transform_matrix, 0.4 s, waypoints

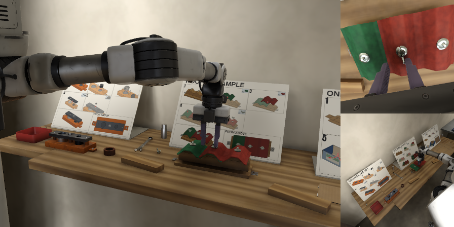R 725 -314 92, 0 0 -100, 20 -98 0, 31. Base. Camera -138 -675 396, 84 50 -22, 52 -86 3
matrix: 0.979 0.203 0.000 0.725 0.203 -0.979 -0.001 -0.314 0.000 0.001 -1.000 0.092; gripper: 0.031
base: 0.000 0.000 0.000

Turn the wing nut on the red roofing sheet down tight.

matrix: 0.949 0.315 -0.004 0.753 0.315 -0.949 0.001 -0.288 -0.003 -0.002 -1.000 0.091; gripper: 0.030
